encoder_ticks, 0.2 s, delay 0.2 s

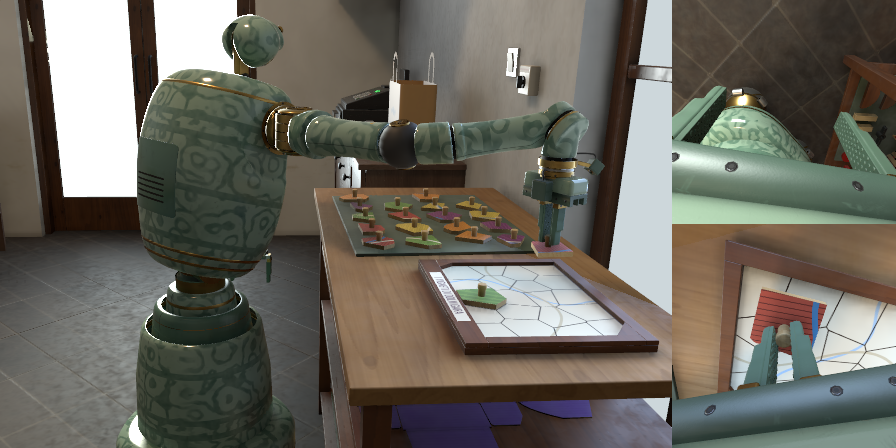R joints 105 97 -74 46 124 -124 6, 273 -796 894, 0 -1 -100, -24 -97 1, 14. L joints 0 -1 3 104 34 -107 71, 348 255 492, -1 0 -100, 65 -76 0, 110. Torso joints 171. Base. Camera -820 -1322 1243, 68 68 -28, 71 -70 2
3240,3147,1207,2575,3453,634,2115,14,2052,2038,2085,3235,2439,832,2854,110,171,0,0,2048

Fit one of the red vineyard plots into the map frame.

3240,3146,1207,2573,3453,636,2113,0,2052,2038,2085,3236,2438,832,2854,110,171,-23,-31,2048
